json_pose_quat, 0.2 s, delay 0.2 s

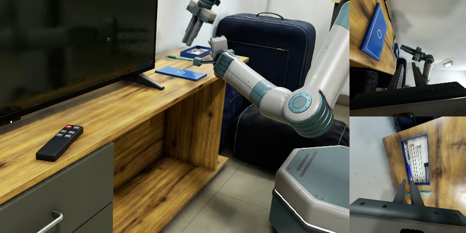R 795 -113 61, 35 11 -93, -90 30 -30, 16. L 567 134 114, 57 -82 0, 17 12 98, 30. Base. Camera -54 1576 453, 43 -82 -37, -87 -48 6
{"right": {"position": [0.795, -0.113, 0.061], "rotation": [0.174, -0.587, 0.788, -0.061], "gripper": 0.016}, "left": {"position": [0.567, 0.134, 0.114], "rotation": [0.692, 0.651, 0.281, 0.138], "gripper": 0.030}, "base": [0.000, 0.000, 0.000]}

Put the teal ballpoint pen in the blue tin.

{"right": {"position": [0.791, -0.072, 0.062], "rotation": [0.069, -0.296, 0.953, -0.007]}}
